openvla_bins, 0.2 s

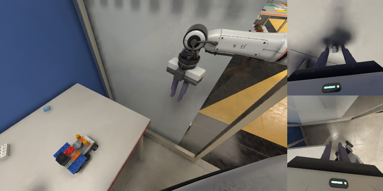R 153 3 523, -1 68 73, 70 52 -48, 28. L -616 454 319, 0 68 73, 11 -73 68, 53. Base. Head -15 47. Camera 563, 0 -68 -73

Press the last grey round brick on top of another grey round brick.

128 128 128 128 128 128 55 128 128 128 128 128 128 27 128 128 128 128 128
